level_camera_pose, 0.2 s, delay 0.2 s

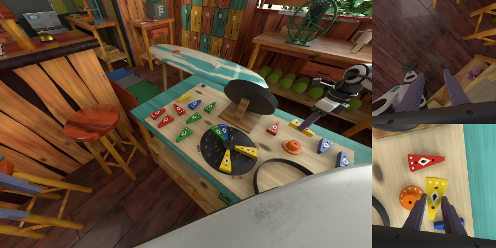R 561 450 380, 1 100 1, 88 -1 48, 34. L -413 375 60, 0 100 0, -19 0 98, 45. Base. Head -18 49. Camera 558, 0 75 66, 100 0 0
R640613345501600501588499548034 L397594265500600500481500598045 B500500500 E500500

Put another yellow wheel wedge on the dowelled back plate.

R616606343500600500579500562000
